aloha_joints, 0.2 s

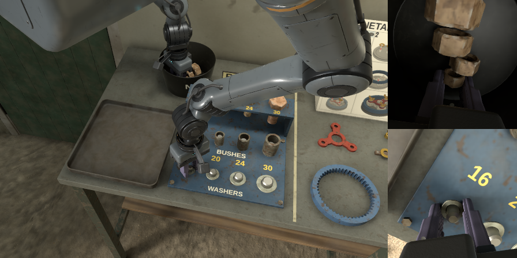R joints 42 15 -125 85 -36 -41 78, 165 -83 22, 0 0 -100, 97 -24 0, 29. L joints 44 23 -99 59 -44 -22 110, 394 185 22, 0 0 -100, -17 -99 0, 23. Torso joints 747. Base. Camera -185 -409 804, 46 42 -78, 67 -74 1
[0.770, 0.396, -1.720, 1.025, -0.777, -0.380, 1.927, 0.25, 0.741, 0.266, -2.180, 1.483, -0.634, -0.724, 1.362, 0.30, 0.747, 0.000, 0.000, 0.000]

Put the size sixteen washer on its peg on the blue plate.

[0.768, 0.394, -1.720, 1.022, -0.773, -0.381, 1.925, 0.37, 0.740, 0.265, -2.180, 1.480, -0.633, -0.722, 1.361, 0.43, 0.747, 0.000, 0.000, 0.000]
